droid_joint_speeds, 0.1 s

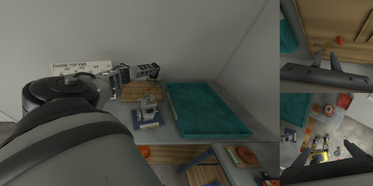R joints 159 38 -121 92 -40 107 -134, 346 -208 541, 0 0 -100, 0 -100 0, 110. L joints 59 45 -63 42 56 -60 -135, 578 529 63, 27 28 -92, -71 70 0, 25. Torso joints 475. Base. Head 53 42. Camera 90 67 554, 45 59 -67, 80 -60 0

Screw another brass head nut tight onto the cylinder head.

[0.00, 0.00, 0.00, -0.01, 0.00, 0.00, 0.00, 0.00, -0.03, -0.11, 0.01, -0.25, 0.02, 0.13, -0.11, 0.77, -0.001, 0.000, 0.000, 0.00, 0.00, 0.00]
